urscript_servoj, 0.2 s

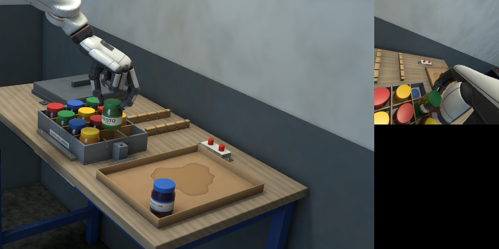R joints -6 -8 126 -53 44 57, 561 -24 165, 3 -2 -100, 83 -56 4, 43, tips 21 35 177, 34 99 178, 9 99 178, -14 61 80, -31 59 72. Torso joints 453. Base. Camera 9 -1335 690, 49 79 -38, 87 -48 12
servoj([-0.1042, -0.1364, 2.1980, -0.9303, 0.7593, 0.9967])
rq_move(174)
set_thumb([0.021, 0.035, 0.177])
set_index([0.034, 0.099, 0.178])
set_middle([0.009, 0.099, 0.178])
set_ring([-0.014, 0.061, 0.080])
set_little([-0.031, 0.059, 0.072])
set_torso([0.453])
set_base([0.000, 0.000, 0.0000])

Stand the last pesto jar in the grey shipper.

servoj([-0.1021, -0.1225, 2.2061, -0.9273, 0.7426, 1.0086])
rq_move(202)
set_thumb([0.022, 0.053, 0.172])
set_index([0.033, 0.091, 0.176])
set_middle([0.008, 0.090, 0.175])
set_ring([-0.015, 0.061, 0.080])
set_little([-0.030, 0.059, 0.073])
set_base([0.000, 0.000, 0.0001])
